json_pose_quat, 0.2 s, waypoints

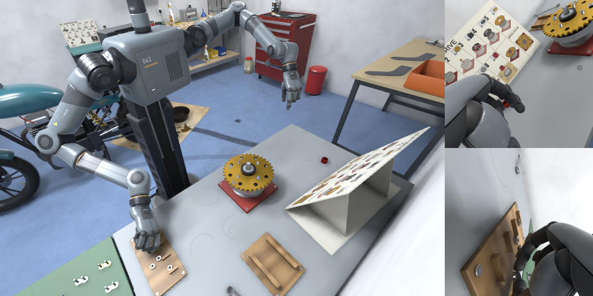R 451 -455 15, 12 -66 -74, 98 -4 20, 2, tips 16 32 108, 25 58 109, 6 45 67, -13 42 59. L 517 347 184, 0 0 -100, -76 65 0, 36, tips 17 -10 124, 27 -82 125, 6 -44 75, -13 -40 67. Base. Camera 851 -485 668, -51 56 -66, 77 63 -6
{"right": {"position": [0.451, -0.455, 0.015], "rotation": [0.309, 0.698, 0.619, -0.184], "gripper": 0.002, "thumb": [0.016, 0.032, 0.108], "index": [0.025, 0.058, 0.109], "middle": [0.006, 0.045, 0.067], "ring": [-0.013, 0.042, 0.059]}, "left": {"position": [0.517, 0.347, 0.184], "rotation": [0.002, 0.419, -0.908, 0.001], "gripper": 0.036, "thumb": [0.017, -0.010, 0.124], "index": [0.027, -0.082, 0.125], "middle": [0.006, -0.044, 0.075], "ring": [-0.013, -0.040, 0.067]}, "base": [0.000, 0.000, 0.000]}

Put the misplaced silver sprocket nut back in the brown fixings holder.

{"right": {"position": [0.450, -0.455, 0.015], "thumb": [0.016, 0.031, 0.108], "index": [0.025, 0.059, 0.109], "ring": [-0.013, 0.042, 0.060]}, "left": {"thumb": [0.016, -0.010, 0.124], "index": [0.026, -0.082, 0.125]}}
